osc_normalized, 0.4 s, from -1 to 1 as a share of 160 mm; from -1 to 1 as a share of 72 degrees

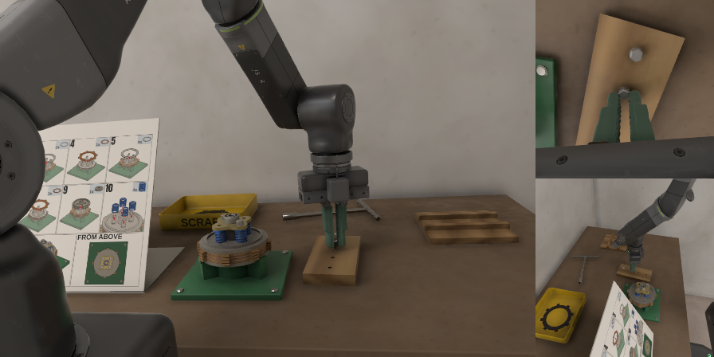R 502 -286 859, -1 0 -100, 26 -97 0, 9. Base. Camera -218 -307 1128, 96 17 -21, 16 -98 -8

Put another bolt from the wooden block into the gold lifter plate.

[0.003, 0.000, 0.082, 0.000, 0.000, 0.000, 0.99, 0.000, 0.000, 0.000]
